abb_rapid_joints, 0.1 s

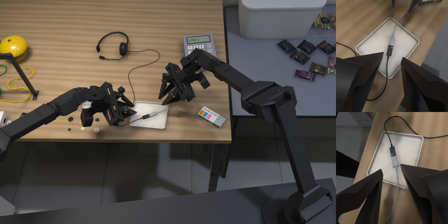R joints 25 41 70 44 71 84, 493 -122 74, -20 63 -75, 96 27 -3, 27. L joints 44 38 71 31 39 130, 463 -14 82, 17 -61 -77, -97 -25 -1, 27. Camera -173 -123 1021, 54 -1 -84, -10 -99 -5
T_ROB_R: MoveAbsJ [24.8,40.6,69.5,44.5,70.5,83.9], vmax, fine, tool0;
T_ROB_R: g_MoveTo 26.8;
T_ROB_L: MoveAbsJ [44.3,38.1,71.3,30.5,39.3,130.1], vmax, fine, tool0;
T_ROB_L: g_MoveTo 26.8;

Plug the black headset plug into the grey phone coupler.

T_ROB_R: MoveAbsJ [22.8,39.2,68.9,43.9,73.2,83.9], vmax, fine, tool0;
T_ROB_L: MoveAbsJ [43.4,34.2,75.0,31.0,39.7,129.1], vmax, fine, tool0;
T_ROB_L: g_MoveTo 26.7;
